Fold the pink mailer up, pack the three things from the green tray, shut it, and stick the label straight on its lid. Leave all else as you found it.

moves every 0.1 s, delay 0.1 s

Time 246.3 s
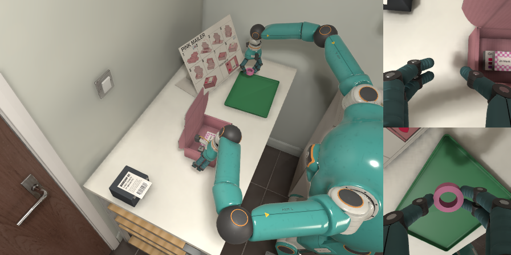C551 R580747544500600500593500537037t500473645i512527646m488527647e644671510 L513737398462591518543500590040t500529645i512472647m488472647e531678313

R482495468499462500500e495494496
R482494468500462500500e494493496
R482495468500462500500
R482494469499462500500
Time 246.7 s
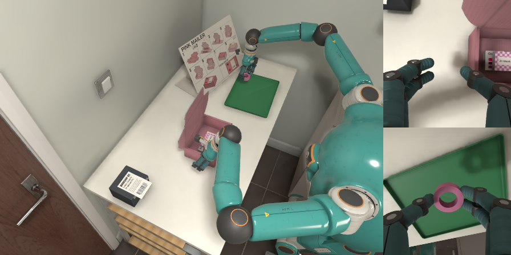C551 R573745530500600500559500581037t500473645i512527646m488527647e642669508 L513738398462591518543500590040t500529645i512472647m488472647e531678313

R482495469499462500500
R482496469499462500500
R482498469500462500500
R483499469500462500500e487497496
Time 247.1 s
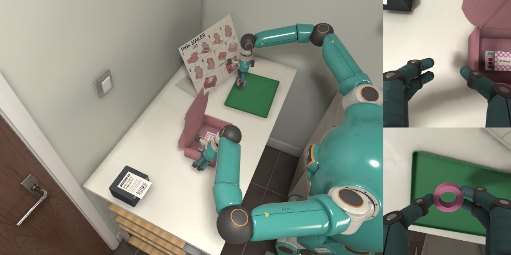C551 R565743516500600500506500600037t500473645i512527646m488527647e638668507 L513737398462591518543500590040t500529645i512472647m488472647e531678313

R482499469499462501500e485498494
R482499469499462500500
R482499469500462500500
R483500468500462500500
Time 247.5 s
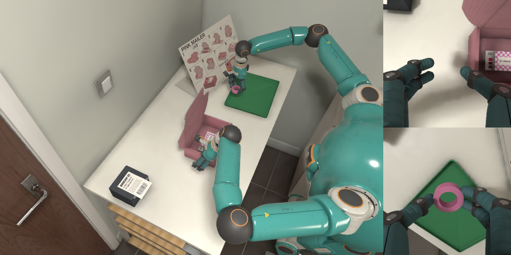C551 R559742505500600500458500591037t500473645i512527646m488527647e632668505 L513738398462591518543500590040t500529645i512472647m488472647e531678313

R482500468500463501500
R481500467500466501500
R481500465500471500500e479499488
R479501460499482500500e474498484
